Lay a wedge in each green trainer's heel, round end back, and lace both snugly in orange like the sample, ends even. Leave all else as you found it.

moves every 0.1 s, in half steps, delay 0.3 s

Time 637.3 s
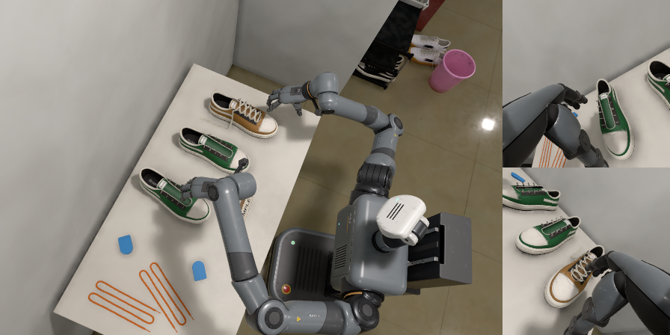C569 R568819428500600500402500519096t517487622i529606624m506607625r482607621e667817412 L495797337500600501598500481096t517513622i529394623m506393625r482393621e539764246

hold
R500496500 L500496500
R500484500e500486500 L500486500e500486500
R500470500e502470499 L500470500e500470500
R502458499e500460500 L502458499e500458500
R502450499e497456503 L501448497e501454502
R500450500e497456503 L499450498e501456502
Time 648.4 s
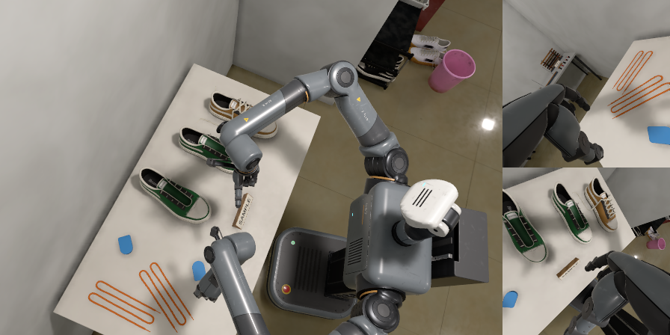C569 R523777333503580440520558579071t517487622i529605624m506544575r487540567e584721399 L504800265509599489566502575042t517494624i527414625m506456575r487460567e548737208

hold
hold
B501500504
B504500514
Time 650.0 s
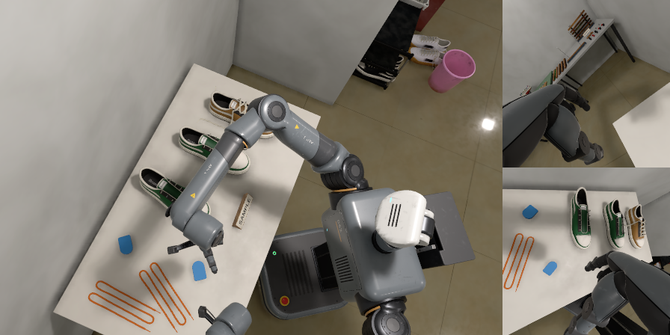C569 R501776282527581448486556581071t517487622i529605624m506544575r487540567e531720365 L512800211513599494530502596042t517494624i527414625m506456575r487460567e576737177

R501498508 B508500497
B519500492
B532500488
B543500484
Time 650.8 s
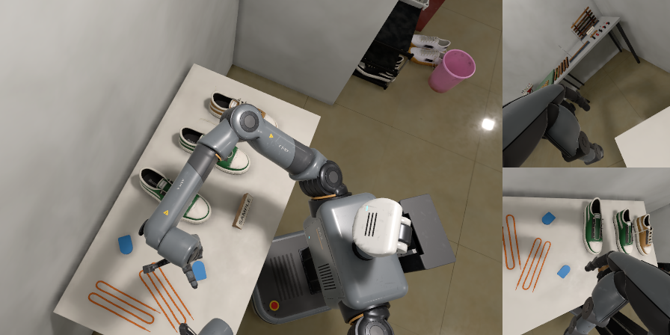C569 R479776277526581448487556581071t517487622i529605624m506544575r487540567e512720361 L489800206513599494531502595042t517494624i527414625m506456575r487460567e557738172

B556499481
B551499483
R504498499 B543500486
B532500489
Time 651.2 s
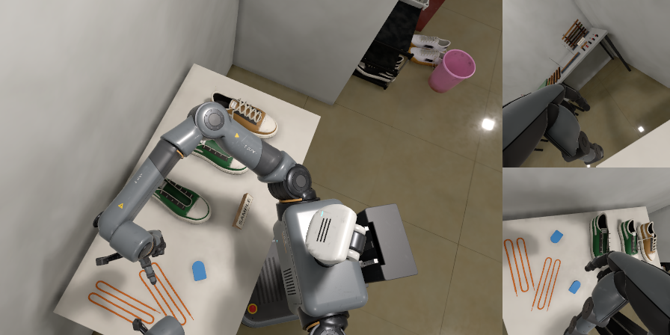C569 R456776280523581446491557582071t517487622i529605624m506544575r487540567e492720361 L463800208512599493536502593042t517494624i527414625m506456575r487460567e525737171

B519500493
B507500495
B499500493
B496500483
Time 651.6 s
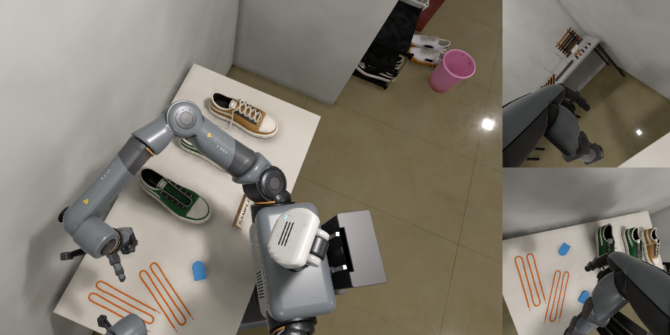C569 R441777282522581446494557582071t517487622i529605624m506544575r487540567e480720362 L445800210513599493539502592042t517494624i527414625m506456575r487460567e506738170

B494500469
R498502505 L498502505 B492500456
B491500446
L500498504 B489501437
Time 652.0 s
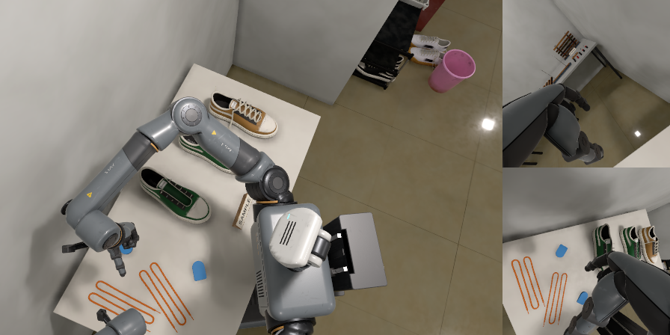C569 R444776288519581445498556583071t517487622i529605624m506544575r487540567e486720366 L444800216511599492543502590042t517494624i527414625m506456575r487460567e502737174

R503498503 B488501431
L503498501 B487501426
B486501424
B486501423
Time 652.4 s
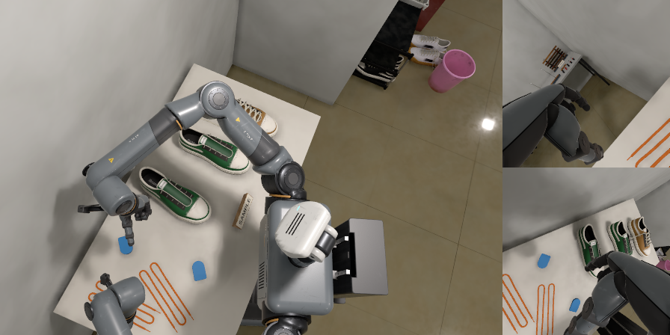C569 R451776311508581442513557581071t517487622i529605624m506544575r487540567e507720380 L438800241510599490559502581042t517494624i527414625m506456575r487460567e488738188

B487501425
B488501429
B488501434
B489501442
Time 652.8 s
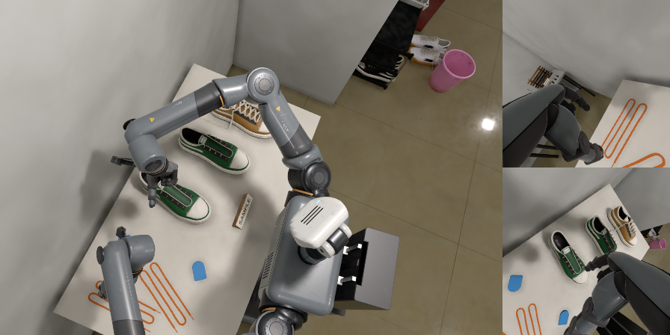C569 R467776337495581442531557576071t517487622i529605624m506544575r487540567e537720391 L439800271508599488576502565042t517494624i527414625m506456575r487460567e474738209

B491501452
B493500463
R499500496 L499500496 B496500474
B498500486
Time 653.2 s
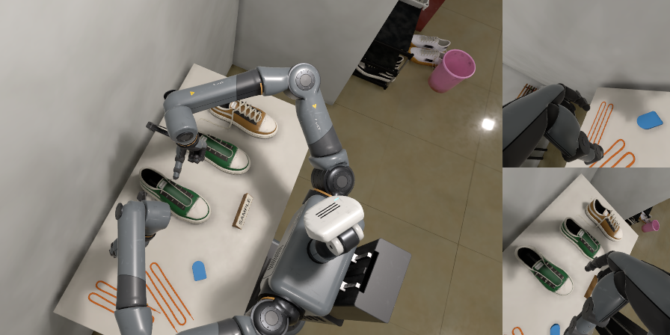C569 R484776354484581444544557569071t517487622i529605624m506544575r487540567e563720395 L444800295505599487586502550042t517494624i527414625m506456575r487460567e467738227

R496500495
R497500497 L499502496
L499500496
hold
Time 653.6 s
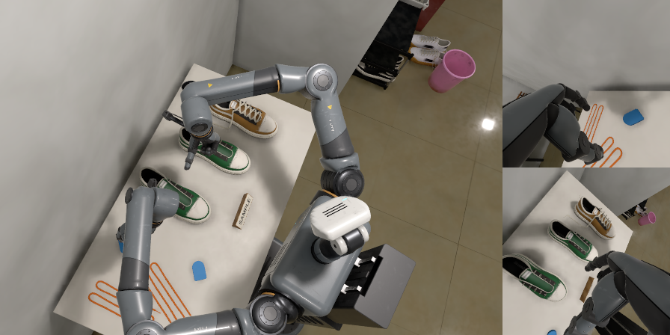C569 R489776358481581445548557567071t517487622i529605624m506544575r487540567e570720395 L446800301504599487589502546042t517494624i527414625m506456575r487460567e466738232

hold
hold
hold
L500500500
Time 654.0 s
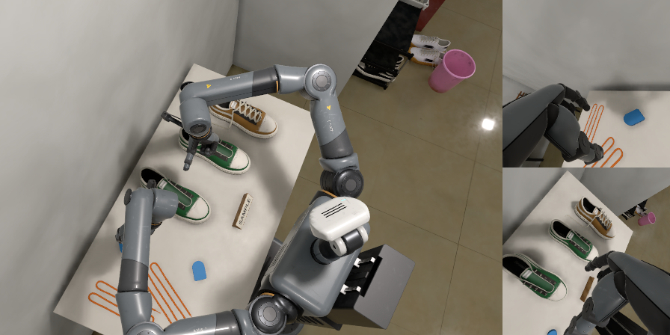C569 R489776358482581445548557567071t517487622i529605624m506544575r487540567e569720395 L446800300505599487589502546042t517494624i527414625m506456575r487460567e466738231

R500500500
hold
R498500501t500505502i499490502 L479502502i500501500
R496500501t500511502i498484502 L444508505t500495500i500506500m500500499r500500499
R494500502i499485501 L425532506t500499500i500502500r500499500
Rt500511501i499489500 L428562507t500497500i500504500
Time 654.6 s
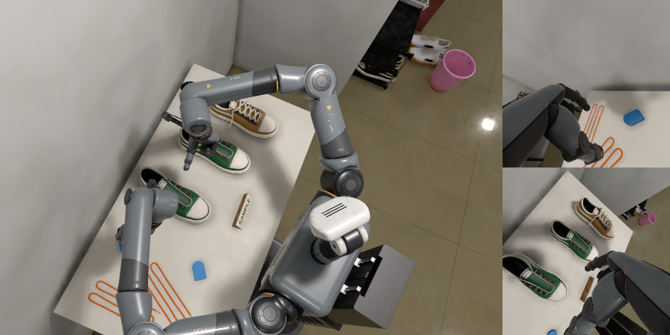C569 R488776358482581445548557567069t517488622i529603624m506544575r487540567e569720395 L444800301504599487589502546042t517494624i527414625m506456575r487460567e466738231

Rt500511500i499490500 L444584505t499500500i500498500r500500501
Rt500510500i499489500 L463592504
Rt500509500i499489500 L478592500
Rt500510500i499489500 L491588499
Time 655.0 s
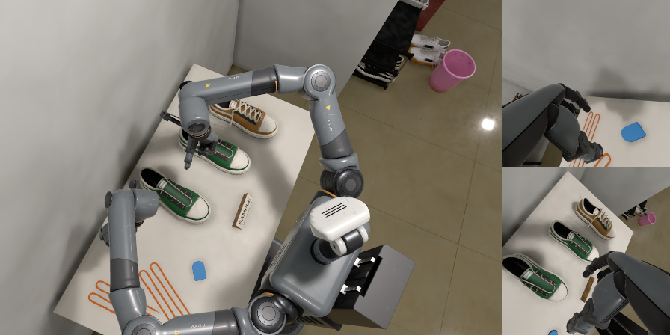C569 R488776358482581445548557567043t517504624i527584625m506544575r487540567e569720395 L428814302505599486589502546038t517491624i527417625m506456575r487459567e464743235

Rt500509500i500494500 L497586499
Rt500508500i500494500 L500584500
Rt500508500i500496500 L502564499
Rt500509500 L502530499
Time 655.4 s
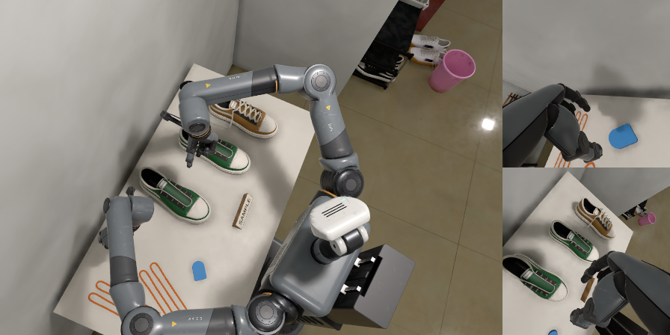C569 R488776358482581445548557567027t517515624i526572625m506544575r487540567e569720395 L426833302505599486589502546039t516492624i527416625m506456575r487460567e463752239

Rt500507499i499490498m500500499r500500499
Rt500501500i500499500m500500499r500501500
Rt500501500i500501500m500501500
Rm500500501r500500501
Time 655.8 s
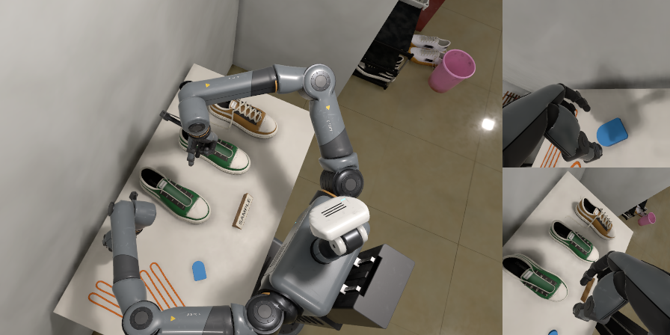C569 R488776358482581445548557567016t517523624i525567625m506544575r487540566e569720395 L426840302505599487589502546039t516492624i527416625m506456575r487460567e463756241

L500504500
L499524498
L501544497
L503550497500498500500
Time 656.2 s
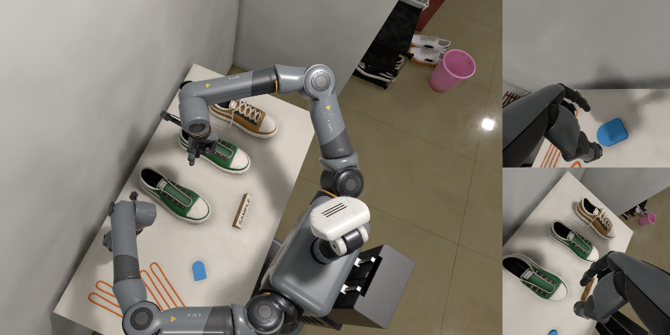C569 R488776358482581445548557567016t517524624i525568625m506544575r487540567e569720395 L426840302505599487589502546039t516492624i527416625m506456575r487460567e463756241

L501546497
L501538497
L501530497
L500516500
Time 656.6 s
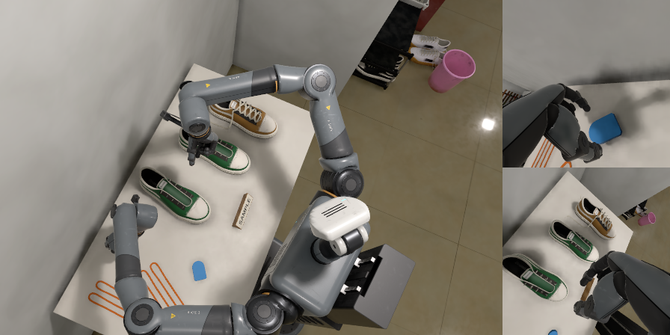C569 R488776358482581445548557567016t517524624i525568625m506544575r487540567e569720395 L426850302505599487588502547039t516492624i527416625m506456575r487460567e463761243

hold
hold
hold
L502502499
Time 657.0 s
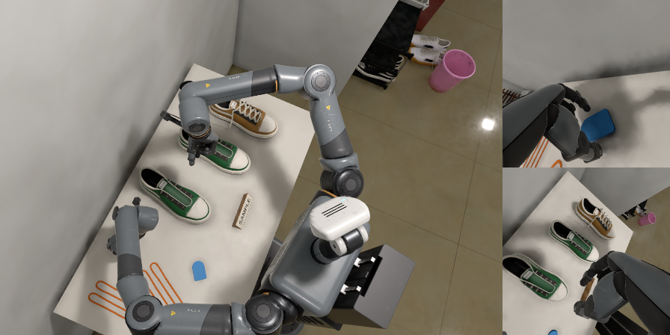C569 R488776358482581445548557567016t517524624i525568625m506544575r487540567e569720395 L426854301505599487588502547039t516492624i527416625m506456575r487460567e463763244

L502506499
L500510500
L500512500
L500512500
L500500500t501500500
hold
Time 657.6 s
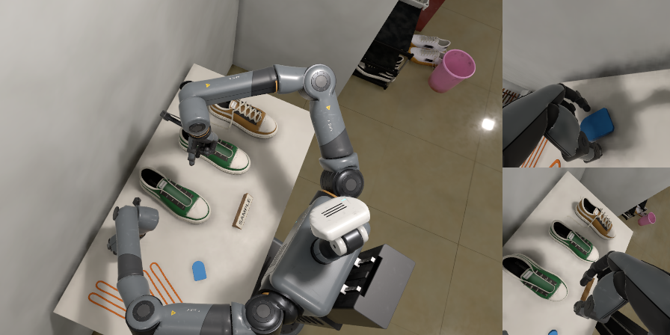C569 R488776358482581445548557567016t517524624i525568625m506544575r487540567e569720395 L426855301505599487588502547039t516492624i527416625m506456575r487460567e463764244

hold
hold
hold
hold
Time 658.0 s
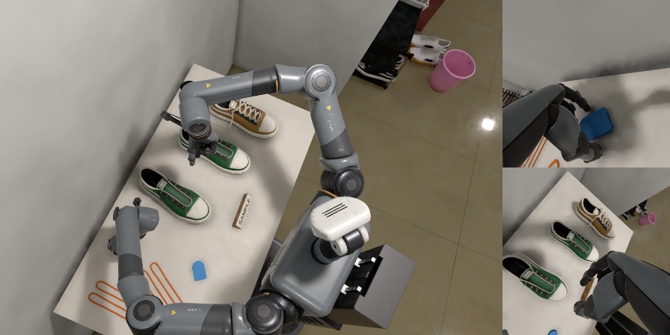C569 R488776358482581445548557567016t517524624i525568625m506544575r487540567e569720395 L426855301505599487588502547039t517492624i527416625m506456575r487460567e463764244

Li500502500
Lt500496500i499505500
hold
Li499505500
Lt500497500i499505500
Li499505500
Lt500497500i499505500
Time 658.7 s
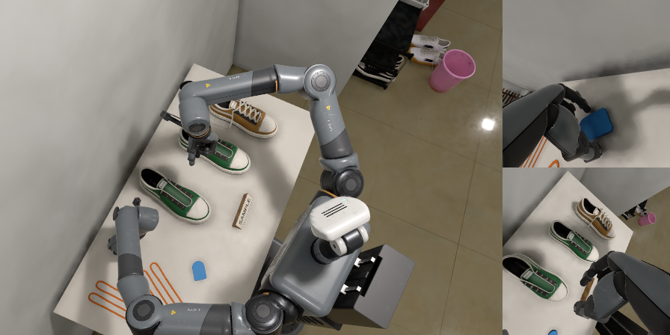C569 R488776358482581445548557567016t517524624i525568625m506544575r487540567e569720395 L426855301505599487588502547033t517488624i526421625m506456575r487460567e463764244

Lt500497500i499505500
Lt500496500i499505500
Lt500496500i499506500
Lt500496500i499506500
Lt500499500i500503499
Lt501495499i500506498m500500499r500500498
Lt501490499i499509498m500500497r500500497
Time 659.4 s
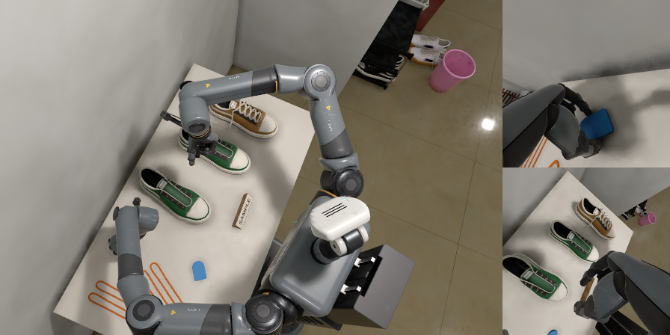C569 R488776358482581445548557567016t517524624i525568625m506544575r487540567e569720395 L426855301504599487588502547026t517484624i526427625m506456575r487460567e463764244

Lt501489499i499510498
Lt501489499i499510498m500500497r500500497
Lt501489499i499511498m500500497r500500497
Lm500500497r500500497
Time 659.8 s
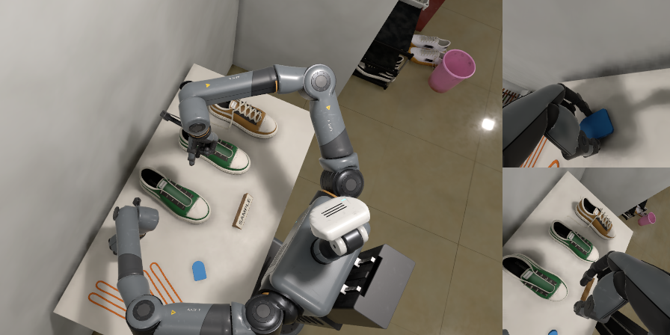C569 R488776358482581445548557567016t517524624i525568625m506544575r487540567e569720395 L426855301505599487588502547024t517483623i526428625m506456573r487460565e463764244

Lm500500497r500500497
L499498498
L499464498m500500497r500500497
L500418500
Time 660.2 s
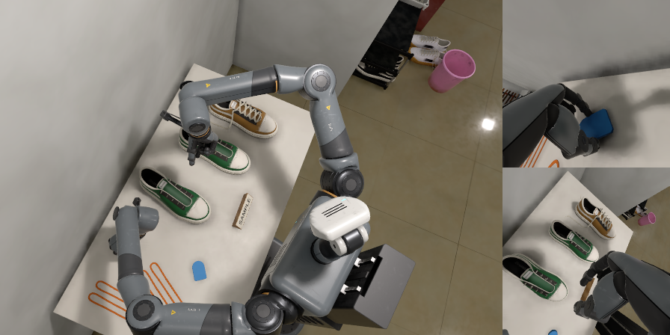C569 R488776358482581445548557567016t517524624i525568625m506544575r487540567e569720395 L426855301505599487588502547023t516482624i526429625m506456569r487460561e463764244

L505394502501494497500
L511396506502486493500t502489498m500500497r500499498
L521406515503472486500
L531418524505456479500
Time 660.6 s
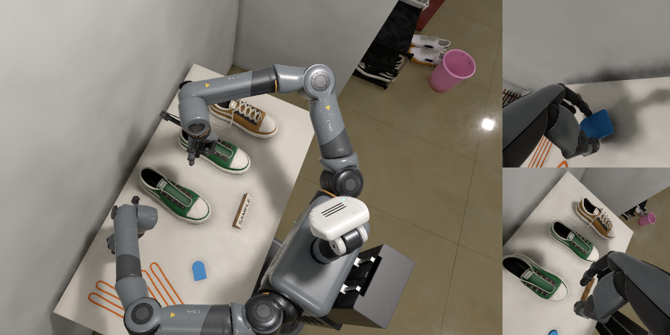C569 R488776358482581445548557567016t517524624i525568625m506544575r487540567e569720395 L426844301505599487588502547023t516483624i526429625m506456566r487460558e463757241

L538430530504446473500m500499499r500498499
L543436535505440468500e500488545
L547442533505438468500e503474542
L546446531506438470500e505466535
